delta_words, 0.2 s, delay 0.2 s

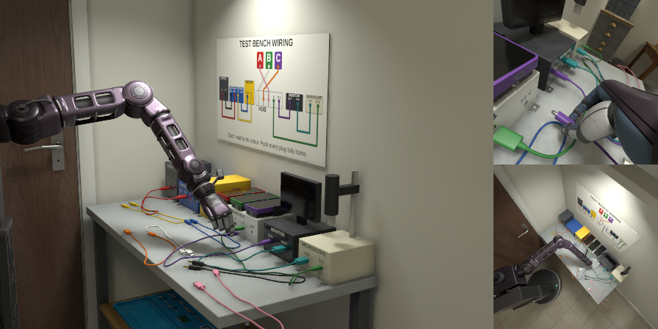R -46 476 1494, 27 95 16, 50 0 -87, 1, tips 15 29 105, 13 48 105, 5 38 53, -9 36 47, -18 35 43. Base. Camera 523, 0 19 98, 100 0 0

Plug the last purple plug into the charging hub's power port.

R right 24 down 6 away 15 ccw 4 close 1t501509498i501491497m500500500r500500500l500500500 B500500500
